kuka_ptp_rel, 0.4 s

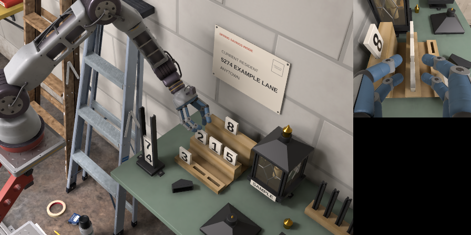R joints 21 49 104 -87 48 -125, 727 -399 152, -2 -79 -62, -100 2 1, 31, tips 19 -23 147, 18 24 147, -18 24 147, -18 -24 146. Torso joints 517. Camera -203 -1189 1373, 51 50 -70, 70 -71 0

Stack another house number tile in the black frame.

PTP_REL {A1 -0.20, A2 3.99, A3 -0.96, A4 -2.57, A5 0.01, A6 4.09}
GRIP(18.1)
SET_thumb({thumb_x 0.0, thumb_y 7.3, thumb_z 0.0})
SET_index({index_x 0.0, index_y -6.5, index_z 0.1})
SET_middle({middle_x 0.0, middle_y -6.7, middle_z 0.1})
SET_ring({ring_x 0.0, ring_y 6.7, ring_z 0.6})
